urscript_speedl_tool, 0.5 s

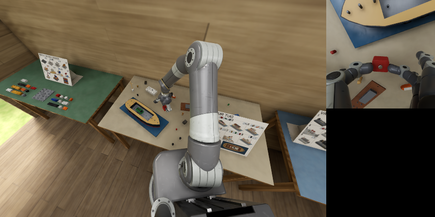R 17 815 582, 0 100 0, -49 0 87, 32, tips 0 -29 158, 30 95 176, 0 26 161, -30 94 177. Base. Camera 926, 0 82 57, 100 0 0

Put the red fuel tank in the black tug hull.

speedl(in_tool([0.198, 0.071, 0.005, 0.01, -0.01, -0.59]), a=5)
rq_move(227)
set_thumb([0.000, 0.000, 0.000])
set_index([0.000, 0.000, 0.000])
set_middle([0.000, 0.000, 0.000])
set_ring([0.000, 0.000, 0.000])
set_base([0.000, 0.000, 0.000])
